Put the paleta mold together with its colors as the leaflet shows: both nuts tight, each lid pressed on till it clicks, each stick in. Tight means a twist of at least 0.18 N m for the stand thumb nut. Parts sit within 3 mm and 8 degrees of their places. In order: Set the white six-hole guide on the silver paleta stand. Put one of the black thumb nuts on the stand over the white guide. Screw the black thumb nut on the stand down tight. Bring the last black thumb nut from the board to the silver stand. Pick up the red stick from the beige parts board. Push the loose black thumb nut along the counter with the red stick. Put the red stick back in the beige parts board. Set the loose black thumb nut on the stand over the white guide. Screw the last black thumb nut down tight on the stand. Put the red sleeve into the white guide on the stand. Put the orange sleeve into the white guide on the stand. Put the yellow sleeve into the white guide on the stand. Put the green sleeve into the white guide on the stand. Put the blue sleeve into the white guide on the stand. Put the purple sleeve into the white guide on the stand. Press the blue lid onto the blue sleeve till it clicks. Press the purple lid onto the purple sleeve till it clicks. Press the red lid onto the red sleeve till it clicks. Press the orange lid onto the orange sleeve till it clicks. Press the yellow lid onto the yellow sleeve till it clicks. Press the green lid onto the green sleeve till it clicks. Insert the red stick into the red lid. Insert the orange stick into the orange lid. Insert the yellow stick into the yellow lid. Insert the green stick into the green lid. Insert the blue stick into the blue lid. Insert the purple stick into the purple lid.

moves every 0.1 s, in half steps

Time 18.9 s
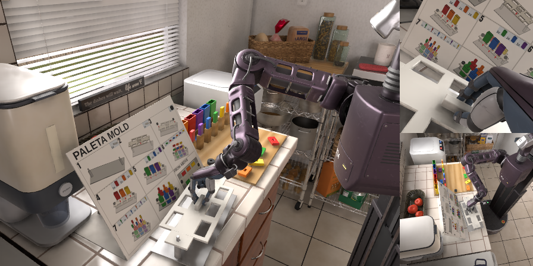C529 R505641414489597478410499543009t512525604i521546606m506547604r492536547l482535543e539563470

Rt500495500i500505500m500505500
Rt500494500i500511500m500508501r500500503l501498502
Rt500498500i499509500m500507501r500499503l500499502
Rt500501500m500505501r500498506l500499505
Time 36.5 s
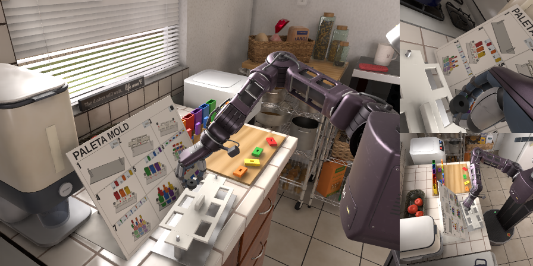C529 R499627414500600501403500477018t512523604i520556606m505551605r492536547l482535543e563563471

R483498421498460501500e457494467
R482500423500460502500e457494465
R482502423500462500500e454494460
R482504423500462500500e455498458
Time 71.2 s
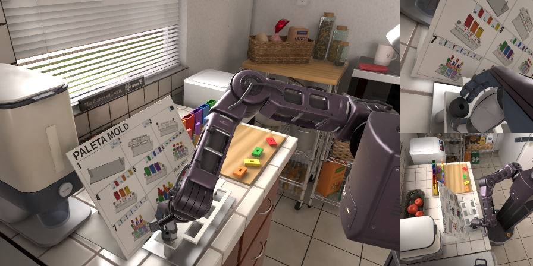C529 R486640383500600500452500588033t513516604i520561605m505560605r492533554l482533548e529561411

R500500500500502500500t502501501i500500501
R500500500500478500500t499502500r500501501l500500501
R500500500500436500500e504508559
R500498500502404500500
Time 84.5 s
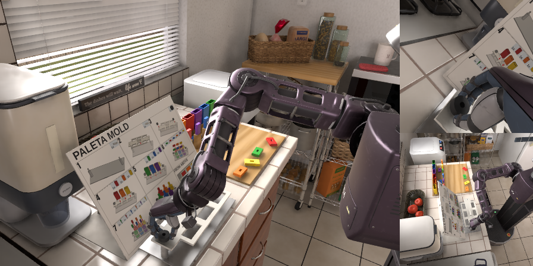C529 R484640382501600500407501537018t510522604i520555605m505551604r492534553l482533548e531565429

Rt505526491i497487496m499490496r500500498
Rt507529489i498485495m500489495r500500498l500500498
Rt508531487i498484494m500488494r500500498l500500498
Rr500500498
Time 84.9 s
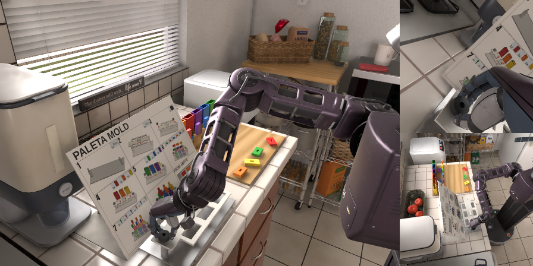C529 R484640382501600500408501539018t511522604i521554605m505550604r492534550l482534545e531564428

R499498498500510502500r500500498l500500498
R499500498500530500500r500501498e494498474
R499500498500534500500
Re496492476
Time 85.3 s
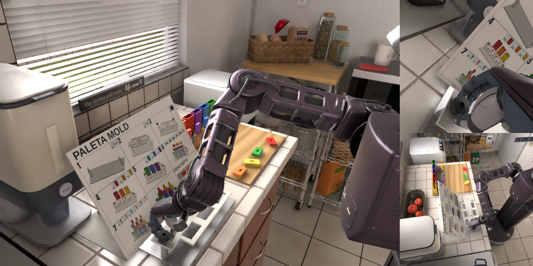C529 R484640382501600500415501553017t510522604i521554605m505550604r492535548l482534544e530564425

hold
Rt509531487r500501499l500501499
hold
R499498498500504500500
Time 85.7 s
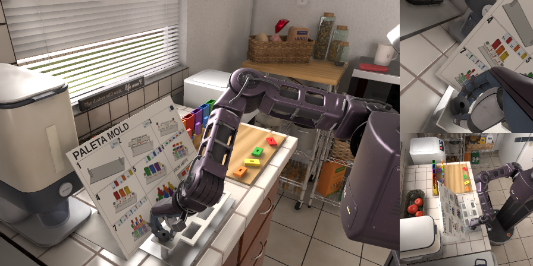C529 R484640382501600500416501554018t511522604i521554605m505550604r492536547l482535543e530563423

R499498498500520500500
R497500497502534500500
R497498497502528500500e494516482
R497498497
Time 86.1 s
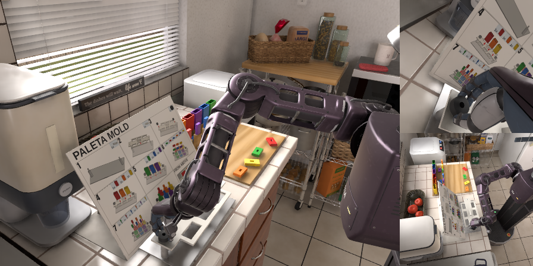C529 R485640382501600500426500567018t511522604i521554605m505550604r492536547l482535543e529565420

Rt509531486i496484494m499489495
hold
hold
R496498499500520502500e498486475
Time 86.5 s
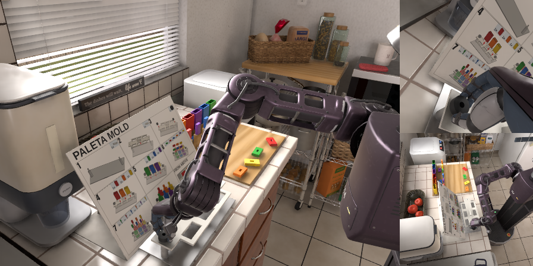C529 R485640382501600500427501568018t514521604i518555605m505549604r492536547l482535543e529566420

R497498497500536502500e497482456
R495498497502530500500i499483494m500492496
R494498499500514500500
hold
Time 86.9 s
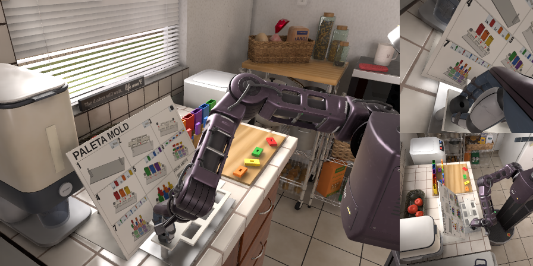C529 R485640382501600500440501580018t514522604i519555605m505549604r492536547l482535543e529564415

hold
R494500499502520500500e501484469
R494498499502536500500e502478451
R494498499501528502500t505532486
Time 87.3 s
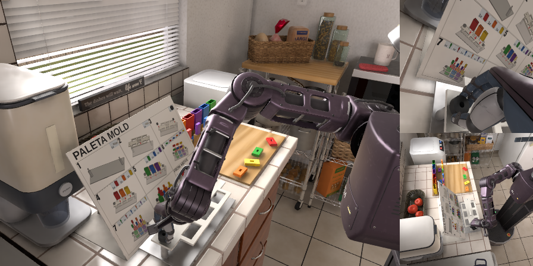C529 R485640382501600500452500588018t514522604i519555605m505549604r492536547l482535543e529561410

hold
R494498500500504500500
R494498500500502500500
hold
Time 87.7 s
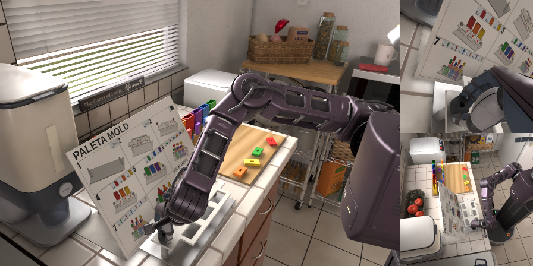C529 R485640382501600500454500589018t513522604i519555605m505550604r492536547l482535543e529561408

R494498500500508502500e500496490
R496498501500520500500e502492476
R496498501500524500500
hold
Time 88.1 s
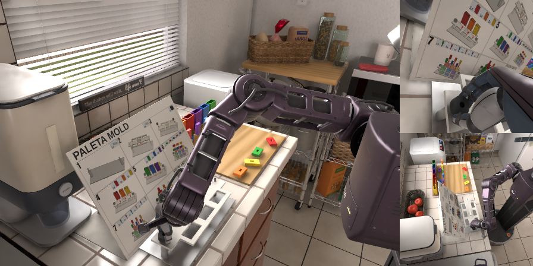C529 R485640382501600500465500594018t512522604i519555605m505550604r492536547l482535543e529561405

hold
hold
R496500501502514500500e503494478
R496500501502526500500e505492464
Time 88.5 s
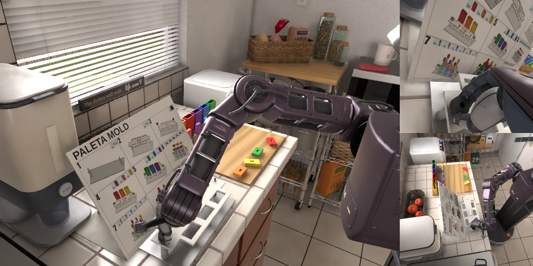C529 R485640382501600500471500596018t512522604i519555605m505550604r492536547l482535543e529560404

R496498501500520500500
R496498501500510502500
hold
hold
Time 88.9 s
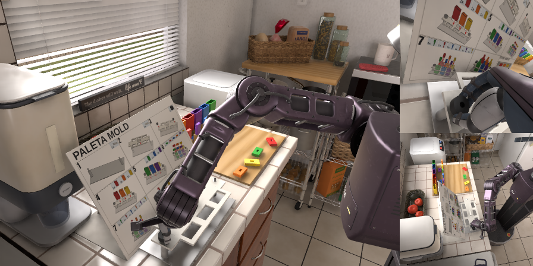C529 R485640382500600500477500597018t512522604i519555605m505550604r492536547l482535543e529560400

R495500503500514500500e501500480
R495500503500524500500e503500470
R496498501500520500500
hold
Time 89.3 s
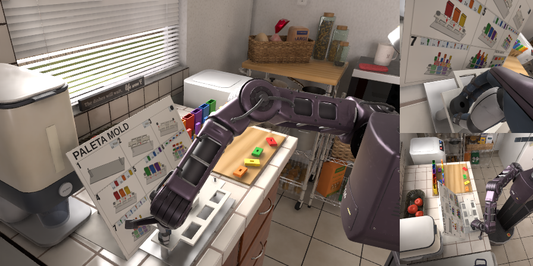C529 R485640381501600500489500599018t512522604i519555605m505550604r492536547l482535543e530560397

hold
Rt504524491i499487495m500493497
R495500503502502500500t501509498i500495499m500498499
Rt500499500i500501500m500501500
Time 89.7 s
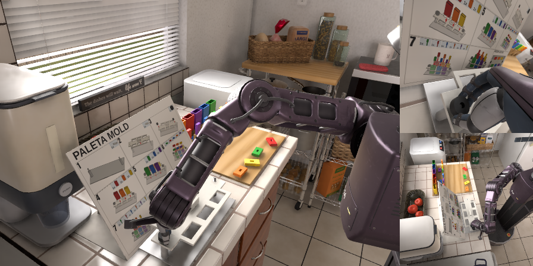C529 R485640382501600500489500599020t511521604i520555605m505550605r492536547l482535543e530560396

R495500503500502502500t501497500i499504500m500503500
Rt501496500i499506500m500505500
R498500501500494500500t502496500i500506500m500511500r500500503l500500502
R500500500500456498500t502498500i501503500r500499503l500499503e499488531
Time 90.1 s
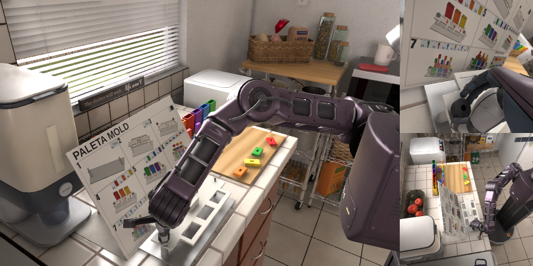C529 R484640382500600500485500599032t512515604i519561605m505559605r492535549l482535544e530560397

R502500500500414498500t502500500m501505500r500500504l500498505e497488580
R504498501498392500500t500502500r500500503l500499503e497502613
R502498499498386501500r500500503l500500503e501520626
R500498498498386501500
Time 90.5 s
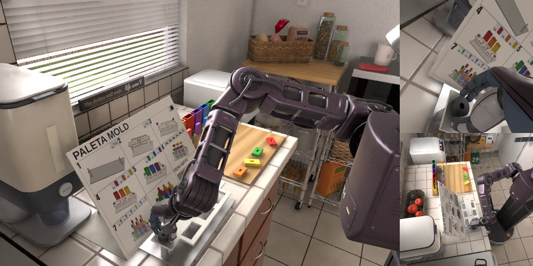C529 R484640382501600500422501562032t513517604i520561605m506561605r492535553l482533548e529560416

R500500498500392502500t500505500i500495500m500496501r500499503l501500502e517514603
R502498499500430502500t500505500e515520574
R502500499500472500500t500505500i500495500m500495500
Rt500502500i500495500m500494500e502518517
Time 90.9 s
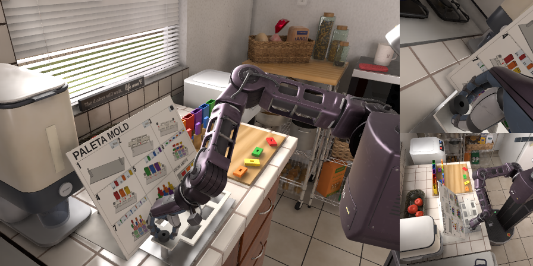C529 R484640382500600501403500524024t513520605i520557606m506557605r492534555l482533550e532563431

Rt500499500i500499500m500494500
R502500499498500500500m500495500
R502500499t500507499i500495499m500498499
R502500499500498500500t501518495i499490497m499493496r500500498l500500499
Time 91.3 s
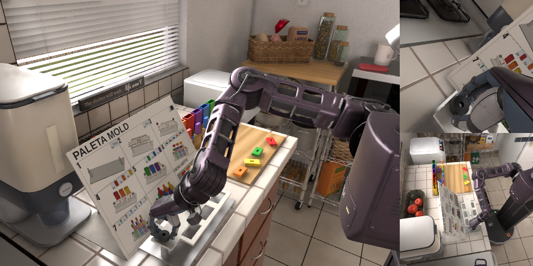C529 R484640382501600500403501524021t513521605i520556606m506553606r492534555l482533550e532565432

R503500497502502500500t502524492i498487496m499490495l500500498
R501500496500516500500t502522493i498487496r500500497
R497498495500528500500i498486496l500500498e492496473
R497498495500522500500r500500498l501500498
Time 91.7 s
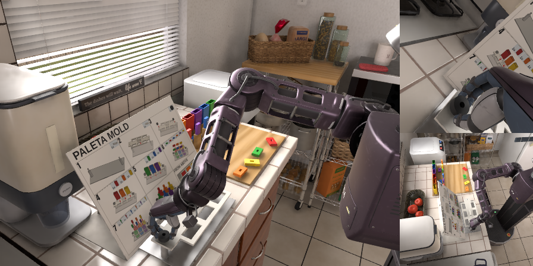C529 R484640382501600500407501536018t510522604i520555605m505551604r492534552l482533547e531565430

Rt505525491i498486495m500491496r500500498
Rt507528489i497485495m500490495r500500498l500500498
Rt508531487i497484494m500488495r499500498
Rr499500498l500500498
R499498498500508500500r500500498l500501498
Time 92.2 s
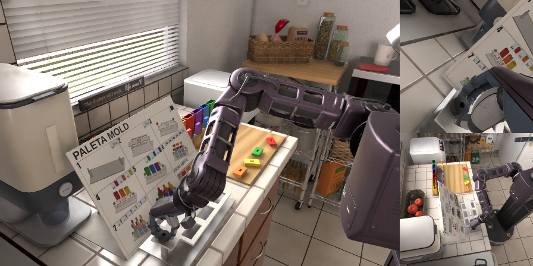C529 R484640382501600500407501537018t510522604i521554605m506551605r492534549l482533545e531564428

R500500498500520500500t508530487r500501498
R500500498502524500500
hold
hold
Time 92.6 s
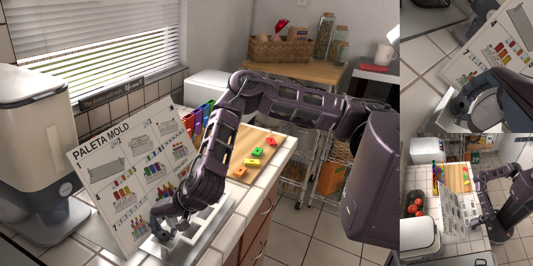C529 R484640382501600501412500548018t510522604i521554605m506551605r492535548l482534543e530565426

Rt509531487i497483494r500501499l500501499
hold
R499498498500502500500
R499500498500514500500e498490483
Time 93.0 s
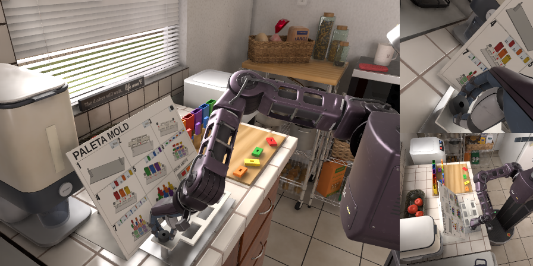C529 R484640382501600501412500548018t511522604i522554606m506550605r492536547l482535542e530565426

R499500498500524502500e496484468
R497498497500520502500
hold
R497500497500502500500t509531486i496483493m498489495r500501500
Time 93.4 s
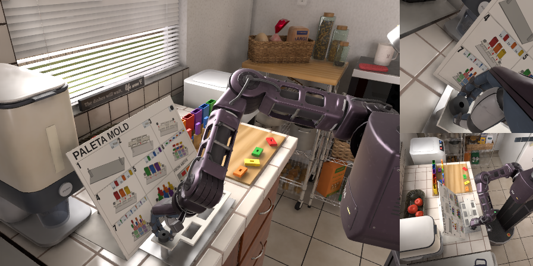C529 R485640382500600500419500558018t511522604i522554606m506550605r492536547l482535542e530563422

hold
hold
R497500497500520500500
R497498497500536500500t509531486i496482493m500491495
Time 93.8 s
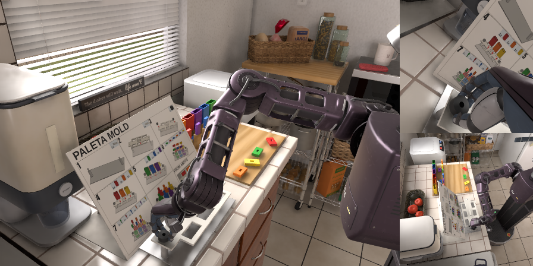C529 R485640382500600500422500562017t512522604i521554605m504549604r492536547l482535542e529564421

R497498497500530500500
hold
Rm500492496
hold
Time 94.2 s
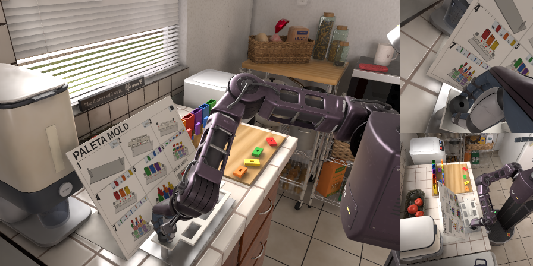C529 R485640382501600500430501572018t514522604i518555605m504549604r492536547l482535542e529565419

hold
R496498499502514500500t506532486i499482493m500493497e500490484
R496498499500526500500e498484467
R494498499500522502500
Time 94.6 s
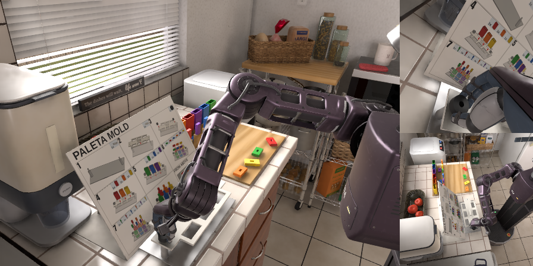C529 R485640382501600500437501577017t514522604i520555605m504549604r492536547l482535542e529563416

Rt505531487
hold
hold
Rt503517495i498491497m500496498
Rt501500500i500500501m500499500
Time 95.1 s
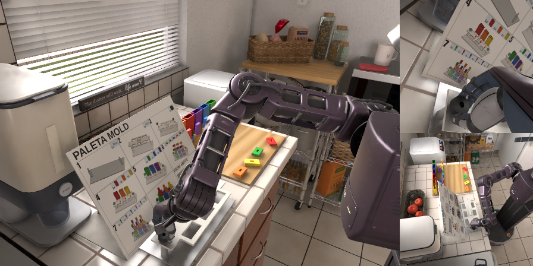C529 R485640382500600500440500580018t512521604i520555605m504549604r492536547l482535542e529563415

Rt500498500i500502500m500502500
R496500499t501497500i500504500m500504500
R499500498500502500500t501495499i500508499m500511500r500500501l500499501
R499500498500494500500t501497500i500505500m501512501r500497503l500498504
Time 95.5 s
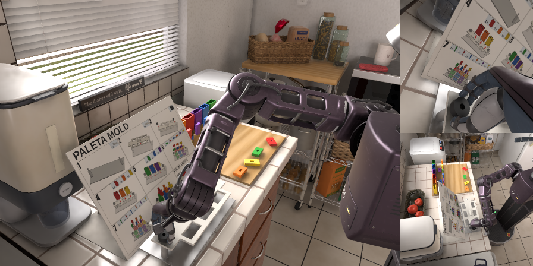C529 R484640382500600500440500580030t513516604i520561605m504557605r492536547l482535543e529563415

R500500498500456500500t501499500m501508501r500499504l500499503e504504540
R502498500500414500500t500502500m501502500r500498504l501498503
R504498501500392500500r500499505l501499504e520500594
R502498500500384500500e526518603
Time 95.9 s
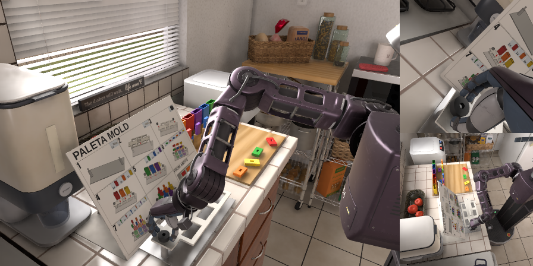C529 R484640382501600500406501533032t513517604i520562606m505561605r492533553l482532548e531563426

R502500499500384500500r500500503e532536609
R500500500500392502500t500504500i500494499m500496500l500500502
R500498500498428501500
R500498498t500504500i500495500m500496500
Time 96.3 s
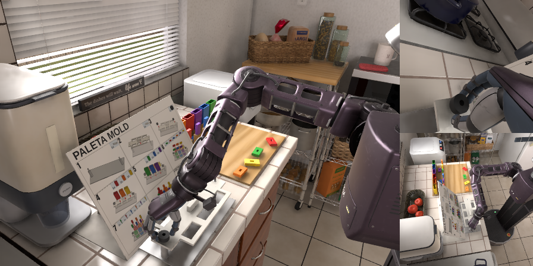C529 R484640382500600500404500472025t513520604i520559605m505558605r492534555l482532550e536567442

R503498497500494500500t500503500i500501500m500496500
Rt500503500m500496500
Rt500498500m500496500
Rt500499500i500499500m499500500
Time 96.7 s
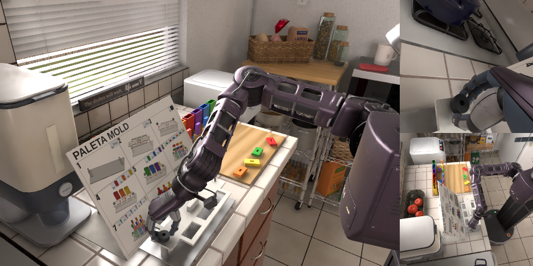C529 R484640382500600500404500471024t513521604i520560605m505555605r492534555l482532550e536567443

R500500498500498500500t501509498i499494499m500496498r500500499l500501499
R501500496500500500500t501517496i499491498m500493497r500500497l501500498
R501500496500516500500l501500498
R500498494500528500500t502516495i499491498m500493497l501500498
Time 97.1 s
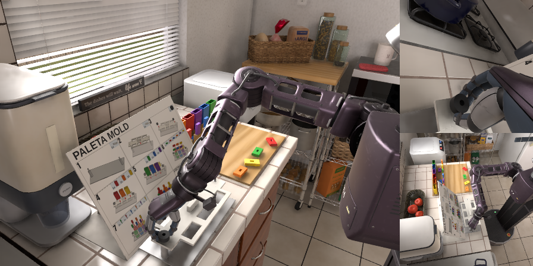C529 R484640382500600500403500477019t511524604i520558605m505553604r492534553l483533548e536567443

R500498494500522500500t503519493i499489497m499492496r500500498l500500498
R500498494500510500500t505522492i498488497m499491496r500500498l500500498
Rt506525490i498488496m499491496r500500498l500500498
Rt507527488i498486495m500491496r500500498l500500498
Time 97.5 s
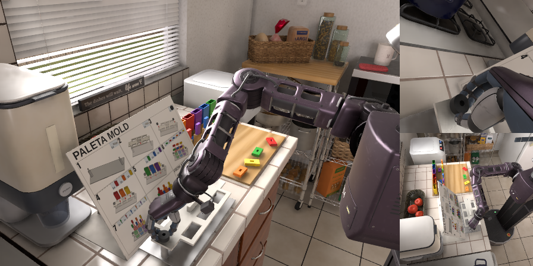C529 R484640382501600500401501484016t510525604i520557605m504550603r492533550l482533546e535568441

Rr500500498
R500498494500510500500t508528488i498484495m500490496r500501498l500501498
R500498494500528500500
R500498494500534502500
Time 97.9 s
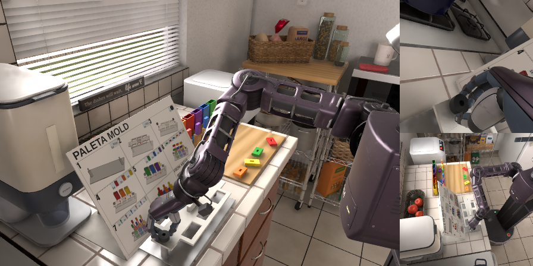C529 R484640382501600500400501496015t510525604i520556605m504549603r492534548l482534544e535569440

hold
Rt509529487m501492497r499501499l500501499
hold
hold
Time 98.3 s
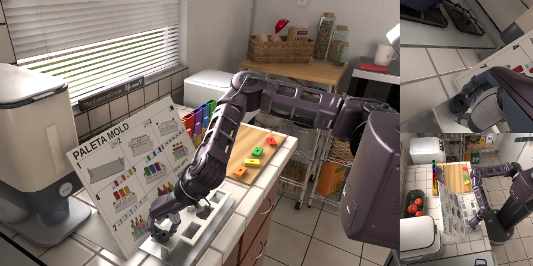C529 R484640383500600500400500501015t511525604i520556605m505549604r491535547l482535543e534569439

R498498493500520500500
R498498493500536500500e490498475
R498498493500530500500
hold
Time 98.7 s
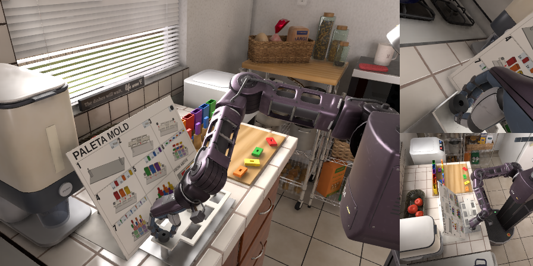C529 R484640383500600500402500519016t511525604i520556605m505549604r491535547l482535543e533569436

hold
Rt510530487i497484495r500501499
hold
R498498493500510500500
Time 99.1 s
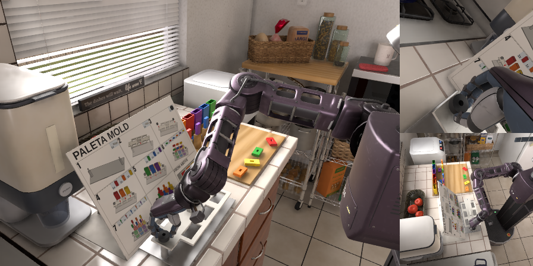C529 R485640383501600500402501519016t512524604i520556605m505549604r491536547l482535543e533569436

R498498493500528500500e490498473
R496498493500534500500
Re493492478
hold
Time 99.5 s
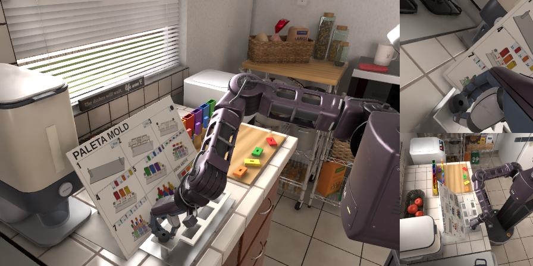C529 R485640383501600500406501535016t513524604i519556605m505549604r491536547l482535543e531569432

hold
hold
R495498495500514502500e496490483
R495498495501526502500e493484469
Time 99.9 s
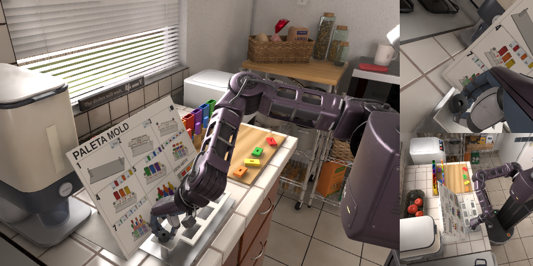C529 R485640383500600500409501541016t513524604i519556605m505548604r491536547l482535543e531568430

R495498495502520500500
hold
hold
R495498495500516502500e497486479
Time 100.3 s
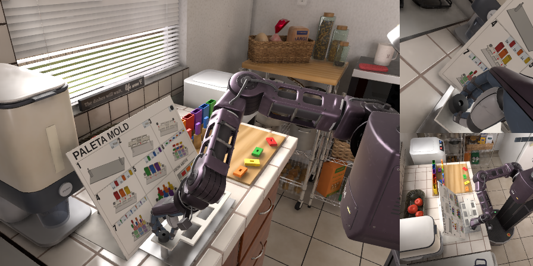C529 R485640383501600500412501547016t513524604i519556605m505548604r491536547l482535543e530566428

R495498495500526502500t508531486m499494497e495480464
R493498494500520500500
R493498496500510500500
hold
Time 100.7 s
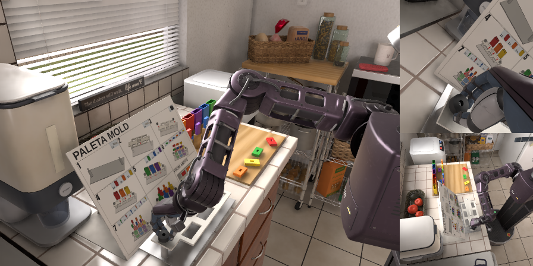C529 R485640382501600500418501557016t512524604i519556605m504548604r491536547l482535543e530564423

hold
R497500497t506524491i499488496m500496498e501490496
R501500496t502509498i500496499m500499499e500484490
Rt500499500i500501500m500501500
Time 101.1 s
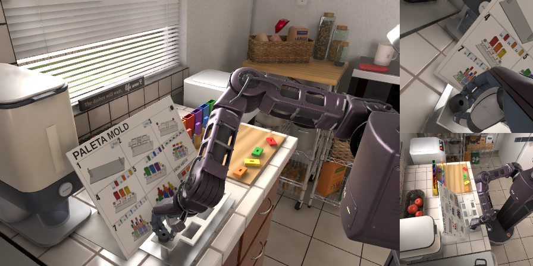C529 R485640382500600500418500557017t512524604i520558605m504549604r491536547l482535543e530562422

Rt500497500i499503500m500503500
Rt500495500i499504500m500505500
Rt501492500i500509500m500513501r500499503l500500502
R496498493i501504500m501514501l500499503
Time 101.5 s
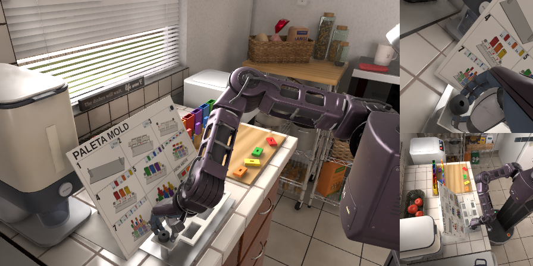C529 R485640382501600500418500557032t513517604i519564606m504559605r492535548l482535544e530562422

R492496490500494500500t500497500i501500500m501508501r500499506l501498505
R494496490500458500500m501502500r500499503l500499503
R499498496500416500500l500500503e515510570
R504500499500394500500m500499500r500500502l500500501e524534601
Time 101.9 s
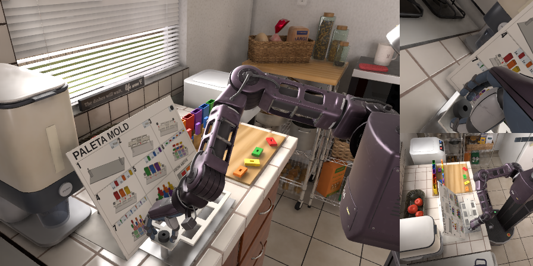C529 R484639380501600500403501523035t512515604i520563606m505563605r492534552l482533548e531562427

R504500501500388502500l500500501
R502500500500388502500l500500501
R502500499498396500500r500500502
R499496496498432501500
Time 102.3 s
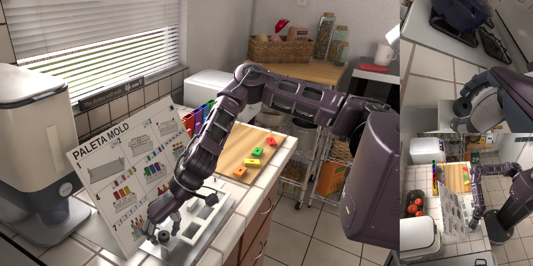C529 R484640381501600501413501451035t512515604i520563606m505563605r492534555l482533549e536565442

R499494498498474501500l501500501
R500498498500494500500
hold
hold
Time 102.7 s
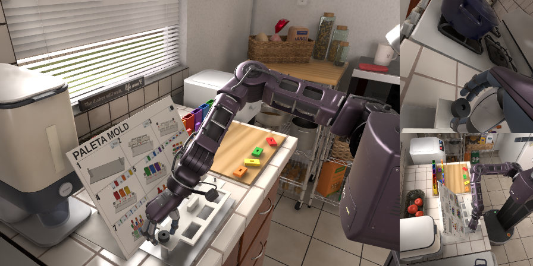C529 R484639381500600500416501446035t512515604i520563606m505563605r492534555l482533550e537564442

R503500497500476500500t500503500i500498500m500499500
R503500497500454500500t501510499i500495499m500496499r500500498l500500499
R500498498500442500500t500504500i500497500m500498500r500499500l500499500e502528515
R499498498500438500500t500499500i500501500e506578533
